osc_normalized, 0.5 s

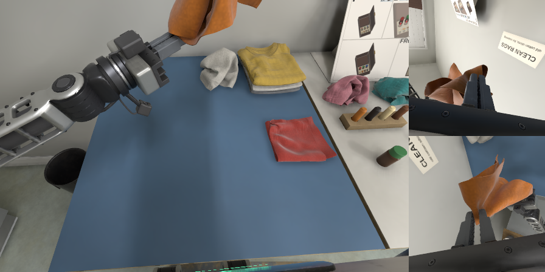R 475 -112 545, 50 50 -70, -82 2 -57, 11. L 474 1 352, 54 -83 16, 84 55 2, 2. Base. Head -5 55. Camera 112 -6 545, 57 -5 -82, -9 -100 0

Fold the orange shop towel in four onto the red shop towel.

[0.005, -0.132, -0.220, 0.130, 0.122, 0.072, 0.91, 0.005, 0.135, 0.092, 0.233, 0.116, -0.377, 1.00, 0.000, 0.000, 0.000, 0.000, 0.000]
